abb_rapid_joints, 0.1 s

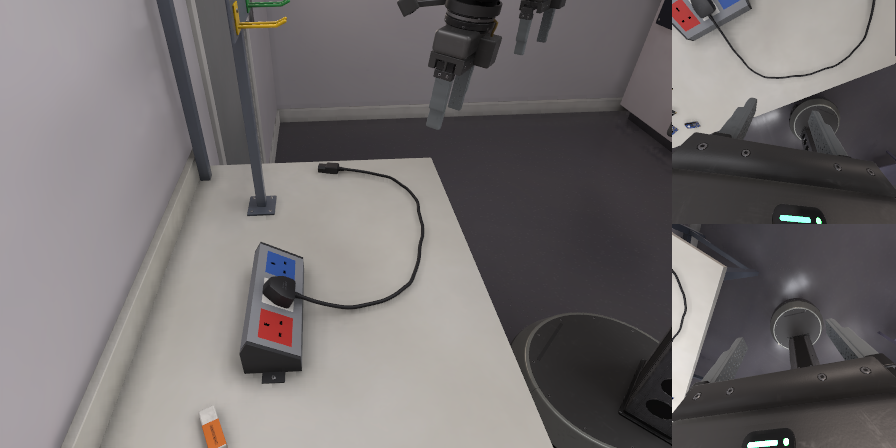R joints 126 -4 -105 94 -69 34 -170, 456 31 1125, 0 0 -100, 0 -100 0, 110. L joints -3 126 6 117 -70 28 137, 378 526 1152, 9 4 -99, 17 -99 -3, 73. Torso joints 753. Camera 75 1091 1428, 54 -57 -62, -74 -68 -2
T_ROB_R: MoveAbsJ [125.5,-4.1,-105.2,94.5,-69.0,33.9,-169.9], vmax, fine, tool0;
T_ROB_R: g_MoveTo 110.0;
T_ROB_L: MoveAbsJ [-3.1,126.5,6.4,117.3,-70.1,27.8,136.6], vmax, fine, tool0;
T_ROB_L: g_MoveTo 73.0;
Set_torso [752.9];

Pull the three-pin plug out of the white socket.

T_ROB_R: MoveAbsJ [125.5,-4.1,-105.3,94.4,-69.0,34.0,-170.0], vmax, fine, tool0;
T_ROB_L: MoveAbsJ [-4.3,121.9,2.2,112.9,-68.9,19.3,136.5], vmax, fine, tool0;
